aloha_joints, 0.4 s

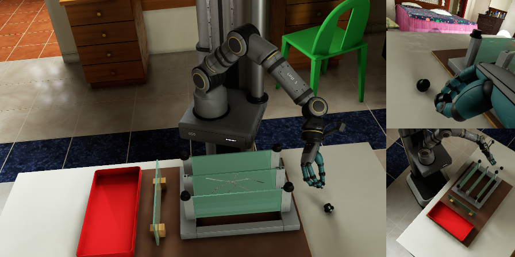R joints -63 34 1 91 -70 47 152, 413 450 49, 34 46 -82, 87 -49 8, 13, tips 13 27 104, 20 51 105, 5 53 106. Torso joints 402. Base. Camera 1309 467 937, -72 -32 -61, -34 94 -9
[-1.104, 0.597, 0.026, 1.592, -1.226, 0.821, 2.657, 0.16, 0.013, 0.027, 0.104, 0.020, 0.051, 0.105, 0.005, 0.053, 0.106, 0.402, 0.000, 0.000, 0.000]

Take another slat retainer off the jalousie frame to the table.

[-1.123, 0.687, 0.003, 1.551, -1.272, 0.795, 2.772, 0.00, 0.013, 0.039, 0.100, 0.019, 0.046, 0.103, 0.005, 0.046, 0.103, 0.402, 0.000, 0.000, 0.000]
